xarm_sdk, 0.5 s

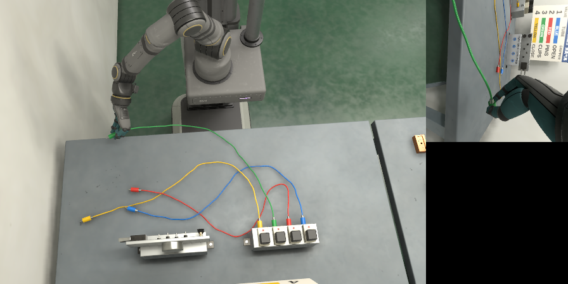R 313 -352 70, 27 -61 -75, 91 41 0, 4, tips 12 27 104, 13 50 105, 5 38 53. Base. Camera 853 -57 1282, -37 3 -93, 7 100 0
arm.set_servo_cartesian([313.1, -351.7, 69.6, -179.9, 41.7, 114.5])
arm.set_gripper_position(42)
arm.move_thumb(12.4, 27.1, 104.4)
arm.move_index(13.2, 49.6, 105.4)
arm.move_middle(5.5, 37.6, 53.3)
base.move(0.0, 0.0, 0.0)

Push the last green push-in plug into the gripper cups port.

arm.set_servo_cartesian([408.6, -263.2, 73.2, -179.7, 41.5, 131.0])
arm.set_gripper_position(0)
arm.move_thumb(13.4, 36.4, 101.5)
arm.move_index(14.1, 40.6, 102.4)
arm.move_middle(5.5, 37.7, 53.3)
base.move(0.3, 0.0, 0.0)
